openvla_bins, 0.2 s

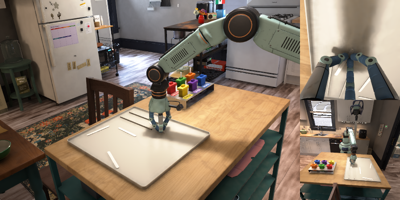R 44 121 1103, 5 91 41, -83 26 -49, 5, tips 0 -14 146, 9 5 146, -7 5 147. Base. Camera 574, -6 -91 -40

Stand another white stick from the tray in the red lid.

128 128 128 128 128 128 0 128 138 123 116 121 121 137 123 120 128 128 128
